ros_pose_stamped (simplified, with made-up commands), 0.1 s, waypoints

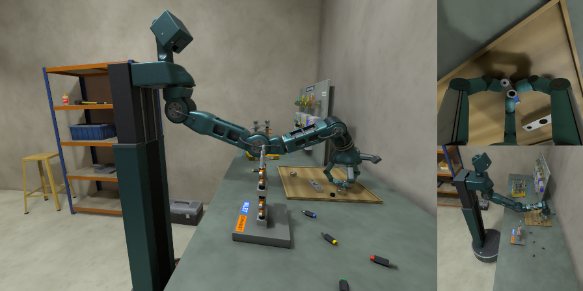R 711 13 12, 0 0 -100, -86 -50 0, 22, tips 0 -20 136, 17 10 136, -17 10 135. Base. Camera 410 -810 342, -21 96 -20, 98 21 -3
pose: {position: {x: 0.7110, y: 0.0135, z: 0.0120}, orientation: {x: -0.867, y: 0.498, z: 0.001, w: 0.002}}
gripper: {position: 0.0223}
thumb: {thumb_x: 0.0000, thumb_y: -0.0197, thumb_z: 0.1356}
index: {index_x: 0.0170, index_y: 0.0098, index_z: 0.1356}
middle: {middle_x: -0.0166, middle_y: 0.0096, middle_z: 0.1352}
base: {forward: 0.0000, left: 0.0000, turn_left: 0.000}

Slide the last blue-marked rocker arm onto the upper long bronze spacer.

pose: {position: {x: 0.7115, y: 0.0135, z: 0.0119}, orientation: {x: -0.865, y: 0.501, z: 0.000, w: -0.004}}
gripper: {position: 0.0183}
thumb: {thumb_x: 0.0000, thumb_y: -0.0189, thumb_z: 0.1354}
index: {index_x: 0.0154, index_y: 0.0091, index_z: 0.1347}
middle: {middle_x: -0.0141, middle_y: 0.0079, middle_z: 0.1346}
